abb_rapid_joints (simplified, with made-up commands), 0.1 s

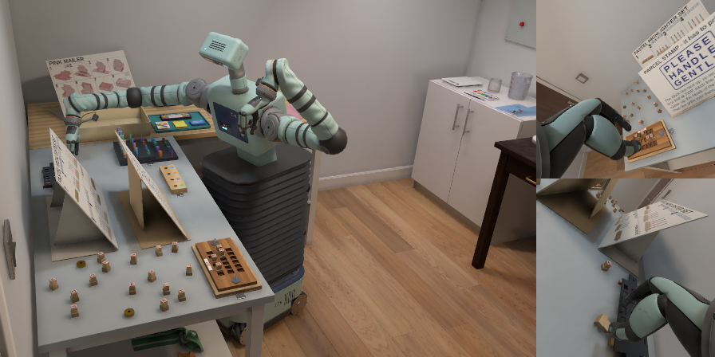R joints 59 70 -30 76 119 -80 -13, 622 -364 70, 0 -1 -100, 68 73 0, 18, tips 13 18 104, 13 61 105, 6 37 62. L joints 28 98 43 110 -132 134 162, 400 400 362, 1 0 -100, -100 0 -1, 10, tips 13 -23 105, 13 -56 106, 6 -36 62. Torso joints 141. Base. Camera 1427 1554 970, -63 -64 -44, -73 68 5
T_ROB_R: MoveAbsJ [59.0,69.8,-29.7,76.1,119.3,-80.2,-13.3], v10, fine, tool0;
T_ROB_R: g_MoveTo 17.8;
T_ROB_R: Set_thumb [12.7,18.3,104.2];
T_ROB_R: Set_index [13.0,60.7,105.4];
T_ROB_R: Set_middle [5.5,36.6,62.0];
T_ROB_L: MoveAbsJ [28.5,97.7,42.7,110.4,-131.8,133.9,162.2], v10, fine, tool0;
T_ROB_L: g_MoveTo 10.1;
T_ROB_L: Set_thumb [13.1,-23.3,104.7];
T_ROB_L: Set_index [13.1,-55.6,105.8];
T_ROB_L: Set_middle [5.6,-36.4,61.9];
Set_torso [141.0];
Set_base [0.0,0.0,0.0];

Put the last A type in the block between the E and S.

T_ROB_R: MoveAbsJ [56.7,68.1,-29.6,75.4,117.0,-77.5,-15.4], v200, fine, tool0;
T_ROB_R: g_MoveTo 18.0;
T_ROB_R: Set_thumb [12.6,18.4,104.2];
T_ROB_R: Set_index [13.0,60.5,105.4];
T_ROB_R: Set_middle [5.5,36.6,62.1];
T_ROB_L: MoveAbsJ [28.5,97.7,42.6,110.4,-131.8,133.8,162.2], v10, fine, tool0;
T_ROB_L: g_MoveTo 10.6;
T_ROB_L: Set_thumb [13.2,-23.0,104.7];
T_ROB_L: Set_index [13.1,-55.3,105.8];
T_ROB_L: Set_middle [5.6,-36.4,62.1];
